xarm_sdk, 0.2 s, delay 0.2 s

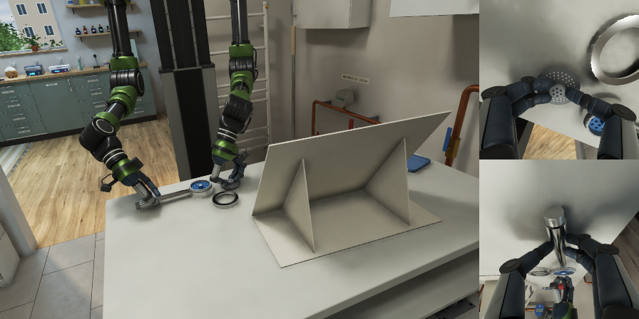R 541 -186 23, -6 47 -88, -99 -14 0, 15, tips 0 -17 145, 12 17 146, -12 14 145. L 514 45 10, -2 4 -100, 54 -84 -5, 17, tips 0 17 128, 12 -17 130, -12 -17 130. Base. Camera 1327 -82 480, -89 18 -43, 23 97 -8
right.set_servo_cartesian([541.1, -186.3, 23.1, -179.7, 28.1, -81.6])
right.set_gripper_position(103)
right.move_thumb(0.0, -16.9, 144.7)
right.move_index(11.5, 17.2, 146.0)
right.move_middle(-11.5, 13.7, 145.1)
left.set_servo_cartesian([514.1, 45.2, 9.6, -177.3, -0.1, 32.5])
left.set_gripper_position(116)
left.move_thumb(0.0, 16.9, 128.4)
left.move_index(11.5, -17.4, 130.1)
left.move_middle(-11.5, -17.2, 130.2)
base.move(0.0, 0.0, 0.0)

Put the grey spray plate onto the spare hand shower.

right.set_servo_cartesian([541.1, -186.0, 22.4, -179.7, 28.1, -81.6])
right.set_gripper_position(4)
right.move_thumb(0.0, 1.8, 136.8)
right.move_index(11.5, -1.2, 138.1)
right.move_middle(-11.5, 2.3, 140.7)
left.set_servo_cartesian([514.9, 45.1, 48.2, -177.3, -0.1, 32.5])
left.set_gripper_position(12)
left.move_thumb(0.0, 15.5, 128.0)
left.move_index(11.5, -15.0, 129.0)
left.move_middle(-11.5, -14.8, 129.1)
base.move(0.0, 0.1, 0.0)
